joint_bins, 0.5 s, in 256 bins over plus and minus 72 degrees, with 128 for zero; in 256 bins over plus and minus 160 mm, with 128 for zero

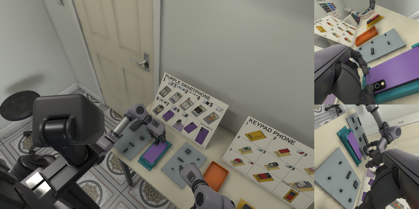R joints 15 25 116 -120 83 106, 482 -162 143, 57 3 -82, 8 99 9, 72, tips 15 -13 123, 26 105 125, 5 44 74, -11 40 66, -27 38 59. L joints 34 7 69 -126 93 107, 563 97 50, 0 -20 -98, -20 96 -20, 11, tips 16 -28 109, 22 -64 110, 5 -44 74, -11 -40 66, -27 -37 60. Torso joints 379. Base. Camera 131 -240 1021, 50 41 -76, 64 -77 1

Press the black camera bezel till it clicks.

128 128 128 128 128 128 190 128 128 128 128 128 128 128 128 128 128 128 128 128 128 128 128 127 128 127 128 128 27 128 128 127 128 128 128 128 128 128 128 128 128 128 128 128 128 128 128 128
